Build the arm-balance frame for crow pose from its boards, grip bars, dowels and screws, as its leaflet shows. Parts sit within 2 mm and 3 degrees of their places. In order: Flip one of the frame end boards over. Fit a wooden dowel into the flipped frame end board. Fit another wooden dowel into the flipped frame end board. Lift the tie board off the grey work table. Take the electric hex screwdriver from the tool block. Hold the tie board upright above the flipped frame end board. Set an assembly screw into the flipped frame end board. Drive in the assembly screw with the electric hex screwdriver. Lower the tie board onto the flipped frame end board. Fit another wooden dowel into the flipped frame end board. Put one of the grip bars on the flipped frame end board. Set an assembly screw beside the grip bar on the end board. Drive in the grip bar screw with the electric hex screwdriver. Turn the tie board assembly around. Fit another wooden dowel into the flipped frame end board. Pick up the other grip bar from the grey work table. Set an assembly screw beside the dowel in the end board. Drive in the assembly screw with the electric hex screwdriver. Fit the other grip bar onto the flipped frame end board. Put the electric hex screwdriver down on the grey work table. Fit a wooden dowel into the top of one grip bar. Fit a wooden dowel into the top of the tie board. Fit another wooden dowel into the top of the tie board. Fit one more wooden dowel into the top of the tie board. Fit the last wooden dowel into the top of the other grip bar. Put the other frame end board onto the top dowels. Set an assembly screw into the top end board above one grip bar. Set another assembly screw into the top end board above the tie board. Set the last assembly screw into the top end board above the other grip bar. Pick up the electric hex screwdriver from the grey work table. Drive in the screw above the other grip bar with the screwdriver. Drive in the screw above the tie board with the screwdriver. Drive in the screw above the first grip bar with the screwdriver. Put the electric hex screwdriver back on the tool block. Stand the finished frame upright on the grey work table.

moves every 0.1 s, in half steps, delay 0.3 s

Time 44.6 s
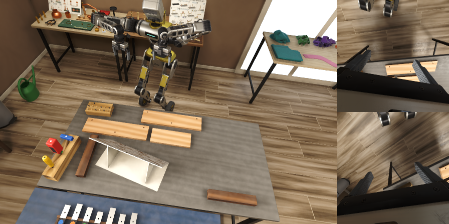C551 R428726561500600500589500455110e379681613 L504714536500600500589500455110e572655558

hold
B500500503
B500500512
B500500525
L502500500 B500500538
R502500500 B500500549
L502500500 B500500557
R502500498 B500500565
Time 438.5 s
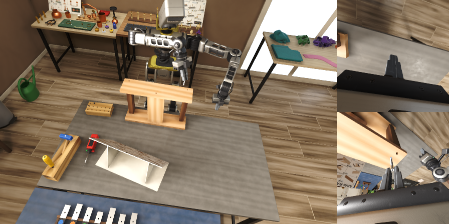C551 R542692466527591469577499564008e464657515 L605757465500600500600500490000e630689532

hold
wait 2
R500500500
hold
R502506498
R502514498
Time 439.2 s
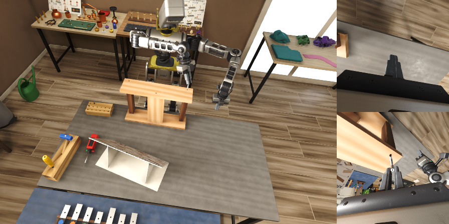C551 R546698466529591469574500567008e466660514 L605757465500600500600500490000e630689532

R500518498
R500518500
R500518500
R500518500
R500518500
R500516500
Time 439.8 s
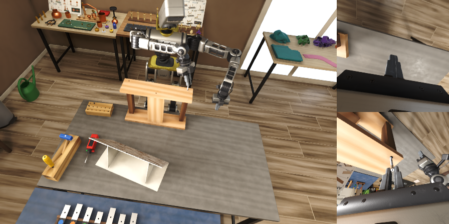C551 R547702465529591469574500567008e466662513 L605757465500600500600500490000e630689532

R500510500
hold
hold
R500502500500500502513
hold
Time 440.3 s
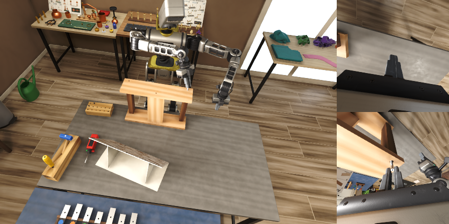C551 R547706465529591469574500567008e465664512 L605757465500600500600500490000e630689532

hold
hold
R500486500
R500462500
R500454500
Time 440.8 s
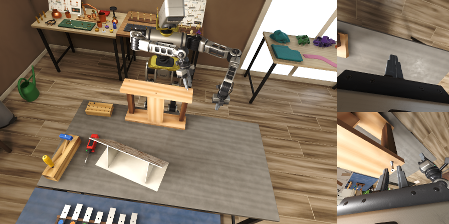C551 R547706465528591469574500567021e466664512 L605757465500600500600500490000e630689532

R500468500
R476488502502502500500e478486504
R432500508504508500500e434482500
R397502511506514501500
R387504512508514501500
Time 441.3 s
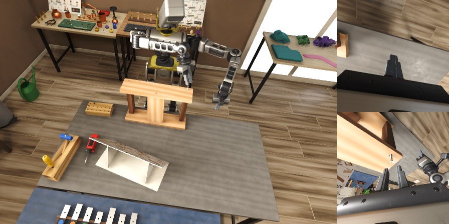C551 R547699465528591469574500567021e467661513 L605757465500600500600500490000e630689532

R391506512510512501500
R391506514510512503500e409500516
R391506514508514503500e412498524
R391504514508514501500e414506526
R391506514510514501500e418510529
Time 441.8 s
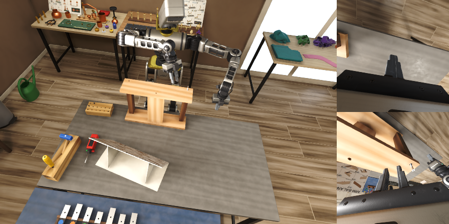C551 R522699468525593471581497559021e444659514 L605757465500600500600500490000e630689532

R391506512510514503500e423512533
R391506512508512503500e427514537
R391506514508512503500e429514542
R391506514508514503500e436516544
R393504511508514501500e440518545
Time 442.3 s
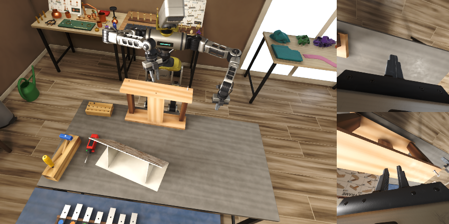C551 R492700472520595476588494548021e420660522 L605757465500600500600500490000e630689532

R393504511510512501500e446518545
R391504514510512503500e450518547
R393508513508514503500e456520544
R397514511508514503500e460522544
R403524511508514503500e465522541
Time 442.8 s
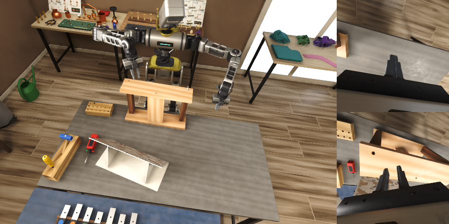C551 R462702475516597481593492536021e403665534 L605757465500600500600500490000e630690532

R407536510506514503500
R413548510506514503500
R421562511506514503500
R424572509506514503500
R428578508506514503500
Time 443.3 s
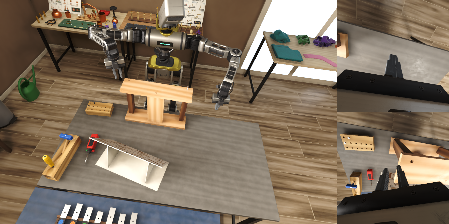C551 R434707479512598486597492524021e392672546 L605757465500600500600500490000e630689532

R430582508507514505500
R431584510507514505500e488522523
R431584510504514504500
R432582508504514504500
R433584510506514503500
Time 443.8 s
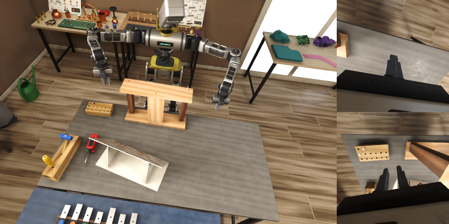C551 R414727482507599491599494510021e386681554 L605757465500600500600500490000e630689532

R431584510506514503500
R431584510505512506500
R432584508505512506500
R440584507504512504500e505518486
R454584506504510504500e506516481
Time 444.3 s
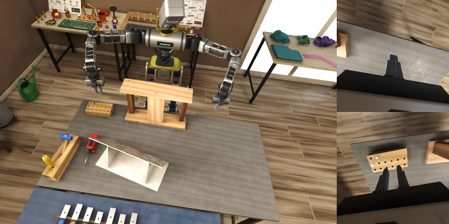C551 R395750484503600497600497496021e384687557 L605757465500600500600500490000e630690532

R470564505502506502500
R488530501
hold
hold
hold
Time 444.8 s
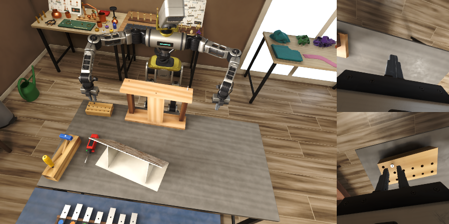C551 R380772486500600501599500487021e385693554 L605757465500600500600500490000e630690532

R500500500
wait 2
R502514500
R502528502500502500500
R502532500
R500528500
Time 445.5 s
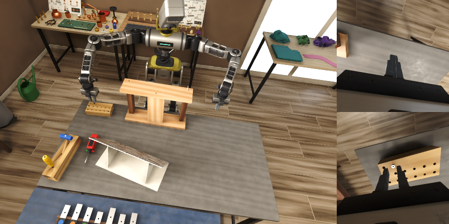C551 R380773486500600500599500487021e385693554 L605757465500600500600500490000e630690532

R500516500
hold
hold
R500500500500500500479
hold
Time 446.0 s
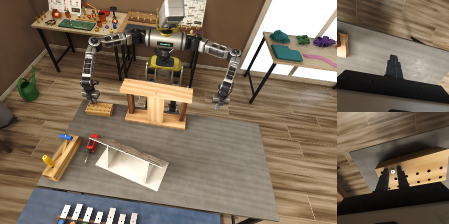C551 R381780486500600500599500486021e386695552 L605757465500600500600500490000e630690532

hold
hold
R500496500
R500476500
R500456500
R500446500
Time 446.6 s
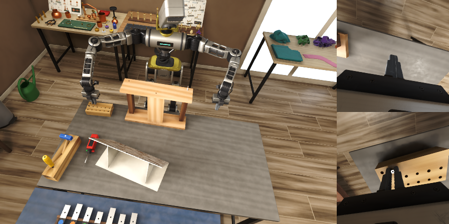C551 R381780487500600500599500486009e386695552 L605757465500600500600500490000e630690532

R500446500
R502440500500500500500
R508434497e499474510
R524426494e499476506
R543420488e502478498
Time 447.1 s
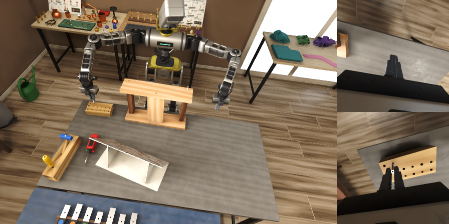C551 R381767487500600500599500486009e385692555 L605757465500600500600500490000e630690532

R555418485e505476490
R563416482e508476481
R567414482e512470477
R567414482
R567414482
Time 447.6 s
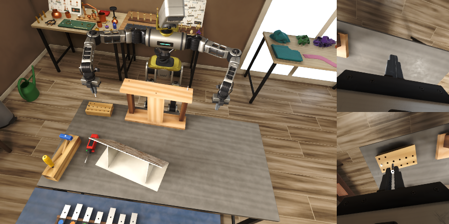C551 R391746484500600500599500486009e385686556 L605757465500600500600500490000e630689532

R567416482
R567416482
R567414482
R567414482
R567414482e539452464
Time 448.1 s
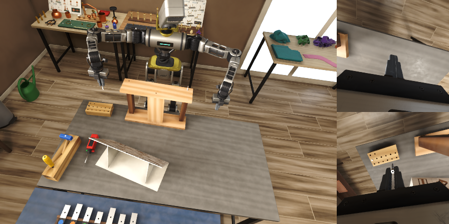C551 R409722479500600500599500486009e389678549 L605757465500600500600500490000e630690532

R567416482e545450464
R567418482e549454464
R571430482e553460463
R576442479e557456467
R582458479e561456469
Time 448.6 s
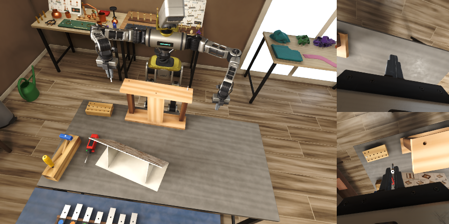C551 R427698474500600500599500486009e399666538 L605757465500600500600500490000e630689532

R588474476e563468468
R596492474e565484464
R600506473e569492462
R604514473
R604516471
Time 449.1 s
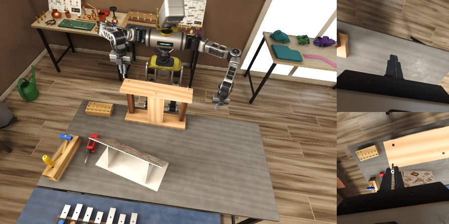C551 R450686468500600500599500486009e415655529 L605757465500600500600500490000e630689532

R604518471
R604518473
R604518473e598510475
R596522475e599512481
R567536482
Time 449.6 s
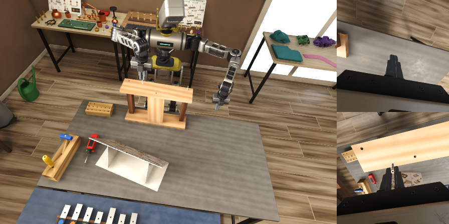C551 R478690460500600501599500486009e437655518 L605757465500600500600500490000e630690532

R533546491
R510532495
hold
R502500500
hold
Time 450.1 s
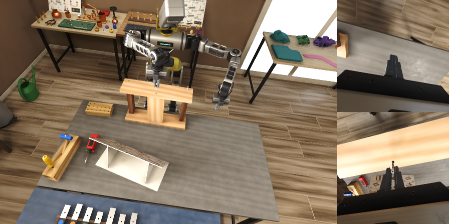C551 R496699456500600500599500486009e456660513 L605757465500600500600500490000e630689532

hold
hold
R500508502
R500516502
R500520500
R498518500
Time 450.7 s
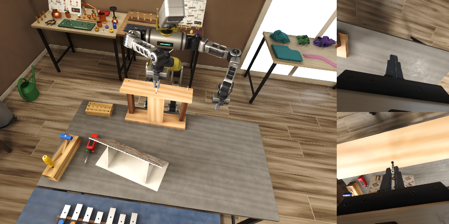C551 R497699455500600500599500486009e456660513 L605757465500600500600500490000e630689532

R500518500
R500518500
R500518500
R500516500
R500510500
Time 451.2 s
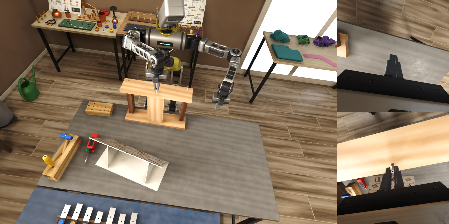C551 R496705456500600500599500486009e453662512 L605757465500600500600500490000e630689532

hold
hold
R500502500500500500513
hold
hold
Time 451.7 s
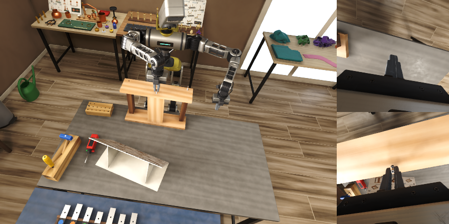C551 R496707456500600500599500486009e452663511 L605757465500600500600500490000e630689532

hold
R500486500
R500462500
R500454500
R500468500
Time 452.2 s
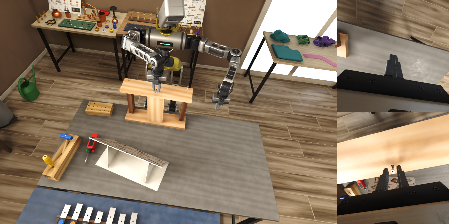C551 R496707456500600500599500486022e452663511 L605757465500600500600500490000e630689532

R476482504e483486508
R433488512e433480514
R399486519
R389486522
R391486522
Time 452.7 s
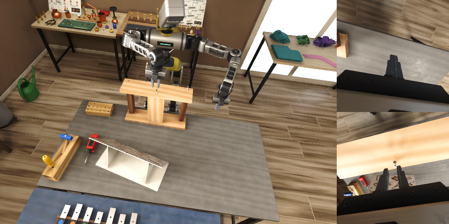C551 R493699456500600500599500486022e453660513 L605757465500600500600500490000e630690532

R393484519e421494533
R393484519e429494536
R393488521e433500534
R395494521e435506536
R399502519e441510535
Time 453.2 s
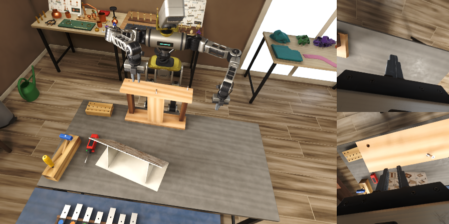C551 R463695462500600500599500486022e427657520 L605757465500600500600500490000e630690532

R405514518e445516535
R411530516e449522533
R417548515e450530530
R423564515e452534530
R427576512
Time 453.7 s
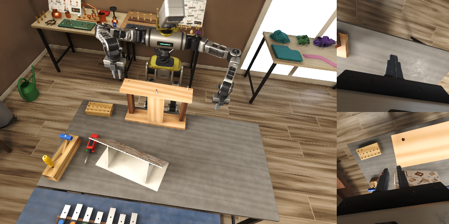C551 R436696467500600500599500486022e410659531 L605757465500600500600500490000e630689532

R431582512
R433584514
R431584514
R431584512
R433584512e478532524
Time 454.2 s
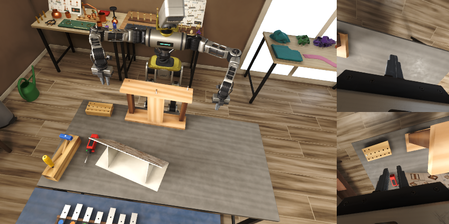C551 R415715471500600500599500486022e397669539 L605757465500600500600500490000e630689532

R433584512500500500500e482528524
R431584514e485530515
R431584514e487532515
R431584512e491532511
R431584512e496528500
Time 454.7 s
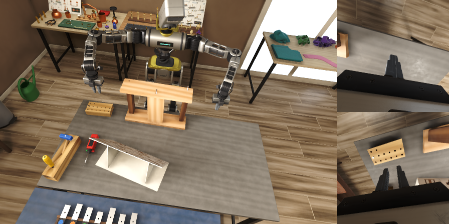C551 R396738475500600500599500486022e390679546 L605757465500600500600500490000e630689532

R433584512
R441584511
R455586510
R470566505
R488530501
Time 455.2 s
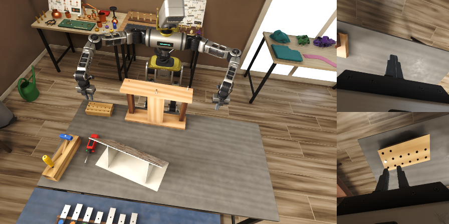C551 R378762478500600500599500486022e388688548 L605757465500600500600500490000e630690532

hold
hold
hold
hold
R500514500
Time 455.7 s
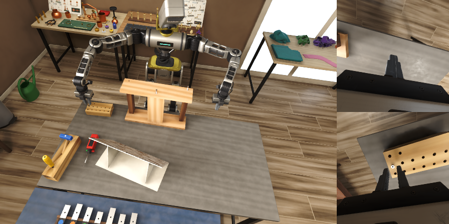C551 R373773480500600500599500486022e389694545 L605757465500600500600500490000e630690532

R500528500
R500532500
R500526498
R500516500
R500506500
hold
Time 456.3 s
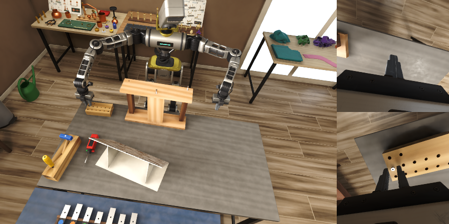C551 R372777480500600500599500486022e390696544 L605757465500600500600500490000e630690532

hold
R500498500500500500478
hold
R500500500
hold
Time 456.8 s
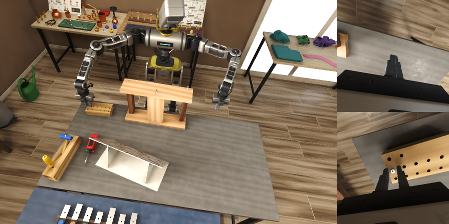C551 R372779479500600500599500486020e390697544 L605757465500600500600500490000e630690532

R500488500
R500466500
R500450500
R500446500e493472511
R500444500
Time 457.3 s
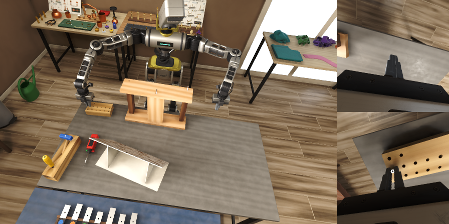C551 R372777479500600500599500486009e390697544 L605757465500600500600500490000e630690532

R504438500
R516432501
R532426503
R551424504
R561420505
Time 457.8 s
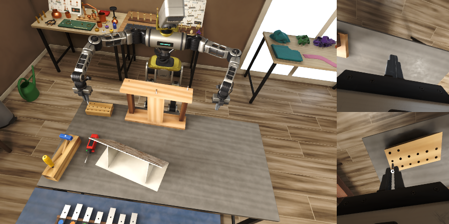C551 R373761479500600500599500486009e388690548 L605757465500600500600500490000e630689532

R567420504e499468512
R571420504
R573422504
R574426502
R578430501
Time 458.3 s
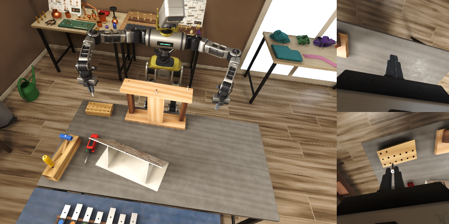C551 R388740480500600500599500486009e386683553 L605757465500600500600500490000e630689532

R582432501
R584436501e520464476
R588440498e524462474
R590444498e527464469
R590444500
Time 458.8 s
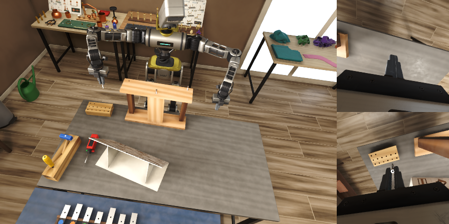C551 R410720481500600500599500486009e389676550 L605757465500600500600500490000e630689532

R590444500
R590444498
R590446498
R588448498e550458470
R570470500
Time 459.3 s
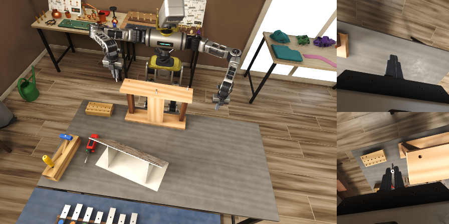C551 R434704481500600500599500486009e397666542 L605757465500600500600500490000e630689532

R542508500
R516528499
hold
hold
hold
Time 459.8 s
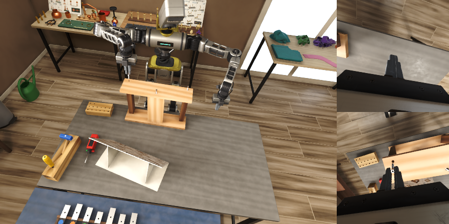C551 R452698480500600500599500486009e407658534 L605757465500600500600500490000e630690532

R500500500
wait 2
R500508502
R500516502
R498520502
R498518500
